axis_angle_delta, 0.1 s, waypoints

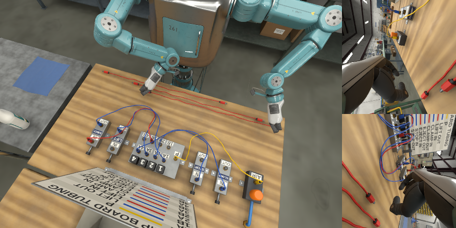R 379 -121 78, 2 -63 -77, 100 -4 6, 13, tips 17 28 106, 18 67 108, 7 44 75. L 371 555 91, -1 62 -78, -99 -9 -7, 12, tips 18 -27 107, 17 -66 108, 6 -43 74. Base. Camera 788 177 806, -39 -14 -91, -33 94 0

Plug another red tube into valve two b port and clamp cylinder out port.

right position: -2.1 0.4 -2.7; rotation: -0.90 0.33 0.28 8.9; gripper: 1.3; thumb: 0.0 0.0 0.0; middle: 0.0 0.0 0.0
left position: -2.7 4.0 -3.4; rotation: 0.85 0.42 -0.31 9.7; gripper: 1.3; thumb: 0.0 0.0 0.0; index: 0.0 0.0 0.0; middle: 0.0 0.0 0.0
base: 0.0 0.0 0.0
